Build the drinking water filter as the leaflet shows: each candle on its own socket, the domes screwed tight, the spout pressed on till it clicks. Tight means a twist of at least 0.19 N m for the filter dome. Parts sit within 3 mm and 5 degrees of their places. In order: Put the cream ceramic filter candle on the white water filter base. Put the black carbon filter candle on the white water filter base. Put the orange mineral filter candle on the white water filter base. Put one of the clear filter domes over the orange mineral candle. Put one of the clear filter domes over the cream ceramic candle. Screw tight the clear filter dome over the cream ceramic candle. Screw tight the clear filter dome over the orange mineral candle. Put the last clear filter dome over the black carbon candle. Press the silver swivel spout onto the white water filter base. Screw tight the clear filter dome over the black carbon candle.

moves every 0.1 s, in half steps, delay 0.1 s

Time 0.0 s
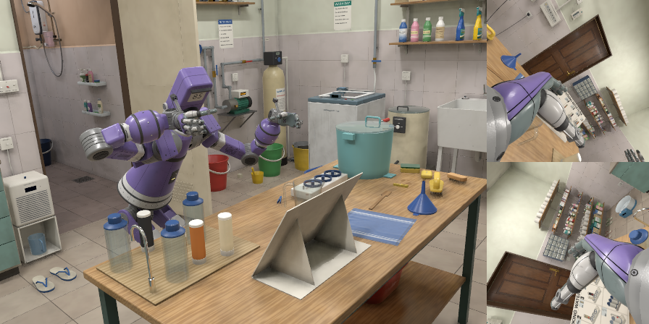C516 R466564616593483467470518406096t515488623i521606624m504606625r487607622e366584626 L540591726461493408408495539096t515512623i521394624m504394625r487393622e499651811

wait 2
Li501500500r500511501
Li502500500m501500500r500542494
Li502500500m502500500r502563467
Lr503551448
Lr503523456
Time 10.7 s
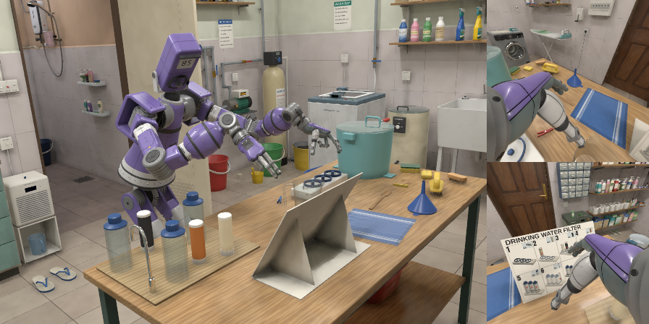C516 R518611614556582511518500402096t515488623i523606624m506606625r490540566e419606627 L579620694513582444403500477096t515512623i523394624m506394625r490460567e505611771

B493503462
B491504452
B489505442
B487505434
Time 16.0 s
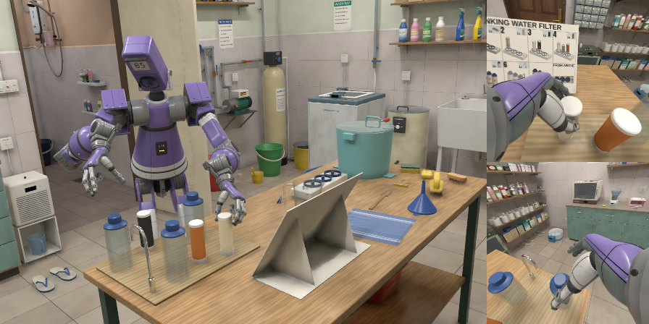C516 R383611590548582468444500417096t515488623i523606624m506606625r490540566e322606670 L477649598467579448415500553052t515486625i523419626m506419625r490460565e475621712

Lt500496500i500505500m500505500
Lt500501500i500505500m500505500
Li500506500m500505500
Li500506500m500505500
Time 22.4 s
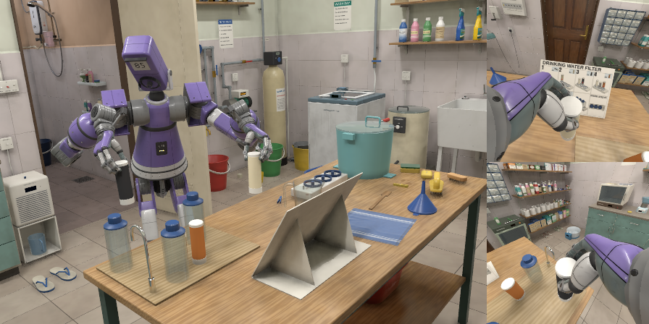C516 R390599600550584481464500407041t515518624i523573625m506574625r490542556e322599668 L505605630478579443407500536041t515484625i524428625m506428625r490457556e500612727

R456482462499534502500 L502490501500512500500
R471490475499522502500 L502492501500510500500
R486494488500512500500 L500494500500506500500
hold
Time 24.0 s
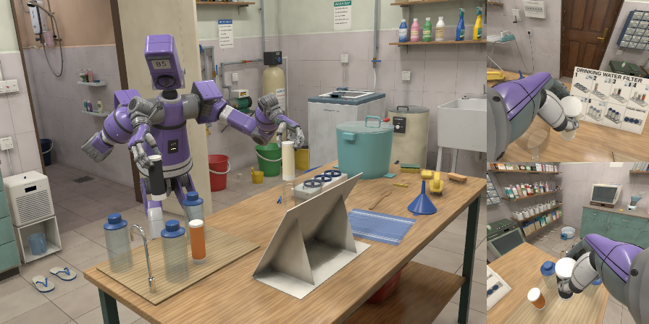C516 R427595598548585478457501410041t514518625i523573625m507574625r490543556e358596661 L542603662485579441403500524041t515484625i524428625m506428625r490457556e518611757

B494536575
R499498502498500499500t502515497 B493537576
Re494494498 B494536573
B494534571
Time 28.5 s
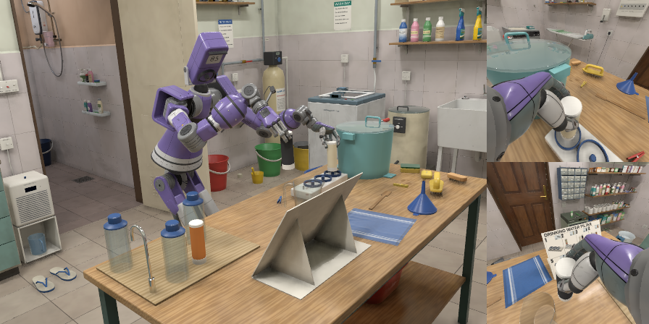C516 R535595662554584505509500400040t515518624i523573625m506574625r490543556e443595681 L601636777517579442404500472041t515484625i524428625m506428625r490457556e524625853

L504518491508500503500
L503512492508500503500
L502506494506500502500
L501500498
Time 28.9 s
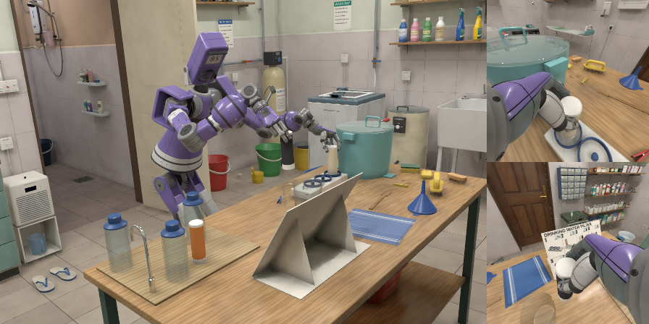C516 R535595662554584505509500400040t515518624i523573625m506574625r490543556e443595681 L602641775515582445404499472041t515484625i524428625m506428625r490457556e524626850

L500500500
hold
hold
hold
R507504515500496500500 Lt502488498i499505499m500505498
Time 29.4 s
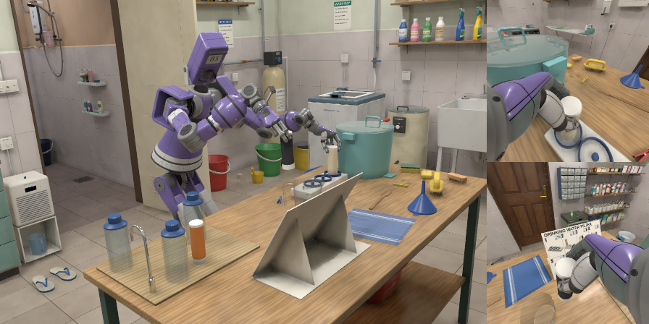C516 R535595662554584505509500400040t515518624i523573625m506574625r490543556e443595681 L602641775515583446404499472041t515484625i524428625m506428625r490457556e524625849

R517508531500490500500 Lt501496500i500502500m500502500
R531516558500482500500 L500498500t500501500i500499500m500499500
R543524578500474500500 L499494502t500501500i500499500m500499500
R553530595500468500500 L499488502t500502500i500498500m500498500
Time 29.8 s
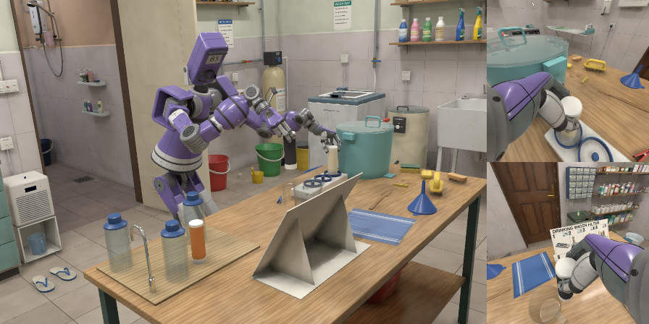C516 R540597671553584510518500402040t515518624i523573625m506574625r490543556e446597683 L602641775515583446404499472043t515485625i524427626m506426626r490457556e524625849

R560532607500466500500e537518523 L499480504t500502500i500498500m500498500
R563534614500464500500e541516528 L497466508t500505500i500493500m500494500r500501501
R561534613500464500500e543518532 L497452515t500509500i500488500m500489500r500501505
R561534613501464498500e545518536 L501432523500496500500t500506500m500490500r500503506
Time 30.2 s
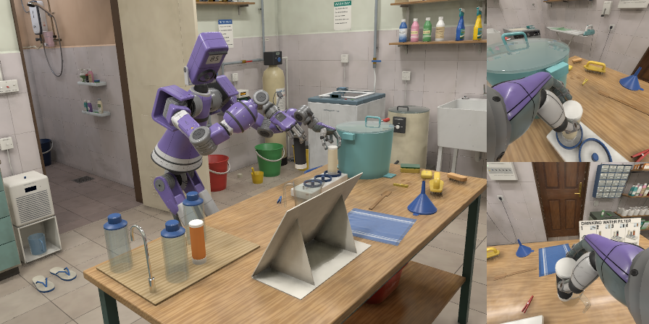C516 R553605694548585522542500409040t515518624i523573625m506574625r490543556e454601688 L602635776515583446404499472052t515489625i524422626m506422626r490457557e525624850

R562536611501464498500e548516540 L506420533500490500500r500502507
R564532612500464500500e550512544 L515402552500484500500i500499500r500501505
R563534614500464500500e554510549 L522400566498478499500
R562532611500464500500e550508551 L524412570498474499500r500500502
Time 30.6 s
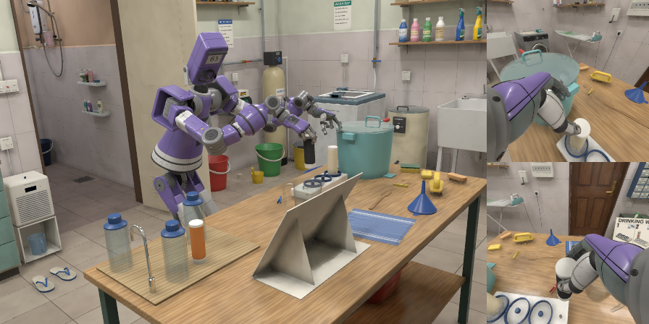C516 R566612719541585534565500424040t515518624i523573625m506574625r490543556e464604697 L604617785520583448407500464065t515493625i524414626m506414626r490460565e529617852

R564534612501464498500e552504558 L524420568498474499500
R564534612501464498500e552500562 L520440555500480500500
R558538606500466500500e549498566 L512464535500488500500
R551542591498470499500e542498563 L506482519500492500500
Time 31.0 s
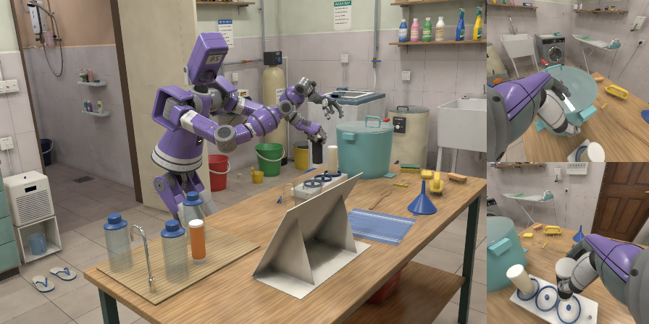C516 R579620743530585544583501444040t515518624i523573625m506574625r490543556e475605709 L609602798529582451414500449065t515494625i524414626m506414626r490460566e533610854

R540542569499478497500 Lt500499500
R525538541501488498500
R512532521501494498500
R504516505
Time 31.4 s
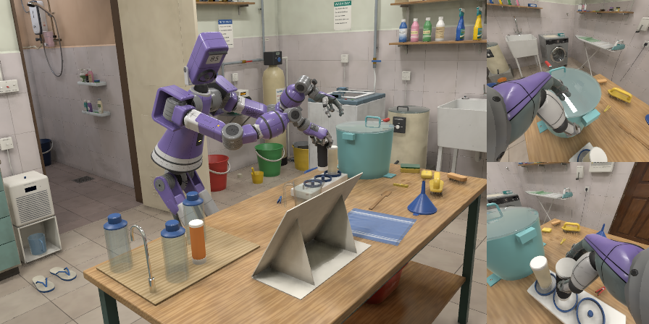C516 R586629756523585548590500456040t515518624i523573625m506574625r490543556e482605720 L609601800530582451415500447064t515493625i524414626m506414626r490460566e534608854

R502506501500500500500
hold
hold
R499498497
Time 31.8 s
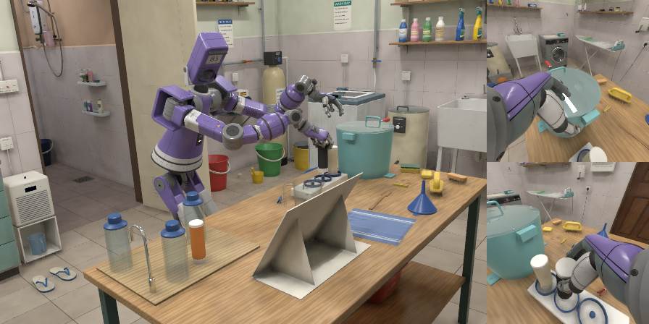C516 R586630757523585548590500456040t515518624i523573625m506574625r490543556e482606721 L609601799530582451415500447064t515493625i524414626m506414626r490460566e534608854

hold
hold
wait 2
R498498499
hold
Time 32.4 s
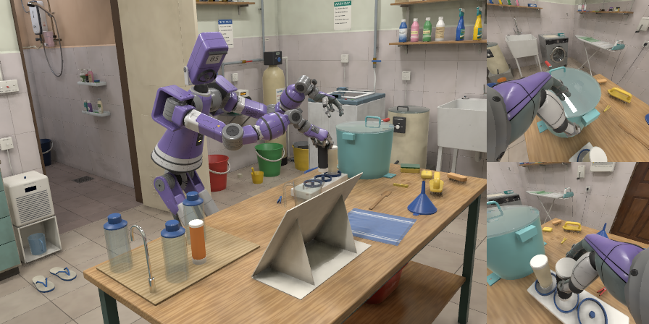C516 R586630757523585548590500456040t515518624i523573625m506574625r490543556e482606721 L609601799530582451415500447064t515493625i524414626m506414626r490460566e534608854

hold
hold
R498504499
R498512496
R496522495
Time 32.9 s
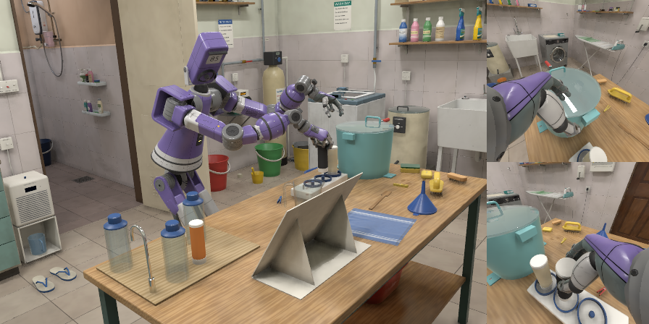C516 R586631756523585548590500456040t515518624i523573625m506574625r490543556e482606721 L609601799530582451415500447064t515493625i524414626m506414626r490460566e534608854

R498526496
R500528500
R501526503496500502500
R503524507495500504500
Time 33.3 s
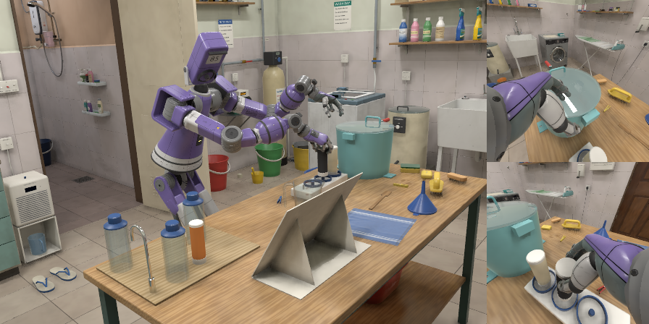C516 R586636756523585548590500456040t515518624i523573625m506574625r490543556e481609721 L609601799530582451415500447064t515493625i524414626m506414626r490460566e534608854

R504518508493500503500
R504514508493500503500
R504508505496500502500
hold
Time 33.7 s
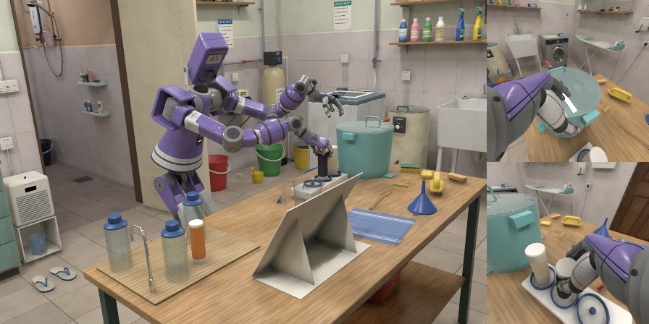C516 R587641757521587544590500456040t514518624i523573625m506574625r490543556e482609724 L609601799530582451415500447064t515493625i524414626m506414626r490460566e534608854

R500500500499500502500
hold
hold
hold
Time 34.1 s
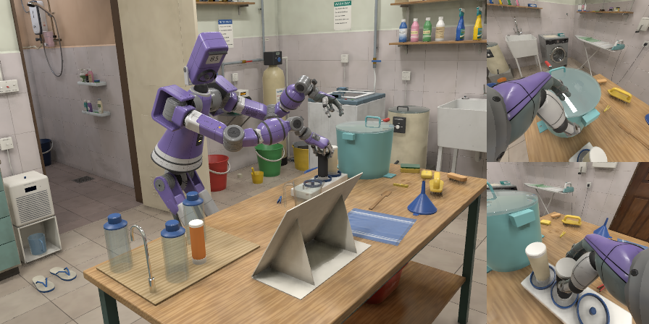C516 R587641757520588543590501456041t514518624i523573625m506574625r490543556e483608725 L609601799530582451415500447064t515493625i524414626m506414626r490460566e534608854

Rt501511498i499495499m501494498
Rt500504500i500498500m500498500
R500498500t500499500i500501500m500501500
R498496499t500499500i500501500
R498490499t500499500i500502500m500502500
R498482496t500498500i500502500m500502500
R496470492t500495500i500507500m500506500r500499501
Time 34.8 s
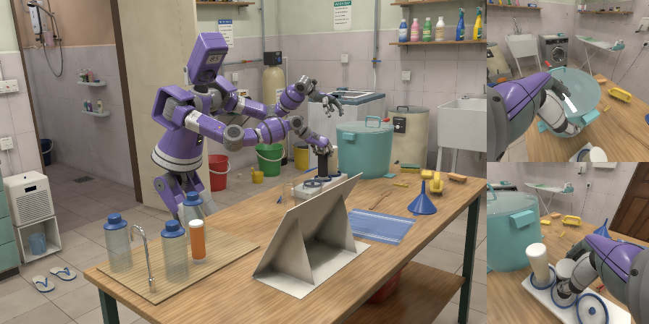C516 R587640757520588543590501456045t514516625i524575626m506577626r490543556e483608724 L609601799530582451415500447064t515493625i524414626m506414626r490460566e534608854

R493462485500502500500t501491500i500512500m500510500r500499505
R480460472500508500500i500509500m500508500r500499505e488490465
R466468457501514498500r500499505e475500451
R445478435503524499500r500499505
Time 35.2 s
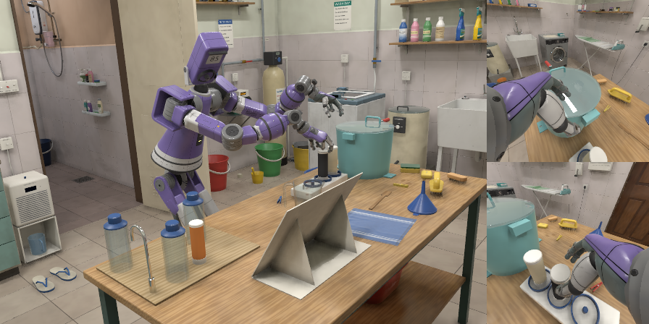C516 R584632753523588542588500453063t515508625i524586626m506586626r490542561e482606720 L609601800530582451415499447064t515493625i524414626m506414626r490460566e534608854

R431488421503532499500r500499504
R422496409502536501500r500499503
R419500405500538500500
R419502403500540500500e429518441
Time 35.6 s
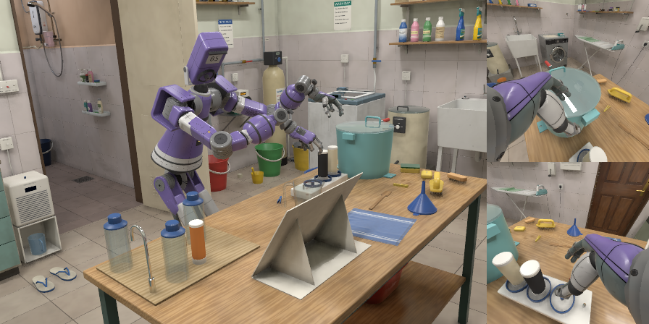C516 R569629735533587537575500434065t515507625i524586626m506586626r490540565e470611707 L609601799530582451415499447064t515493625i524414626m506414626r490460566e533608854

R419500403503540499500e429512444
R426500400503540499500e434508455
R433500396500540500500e438506462
R444500391500540500500e445500467
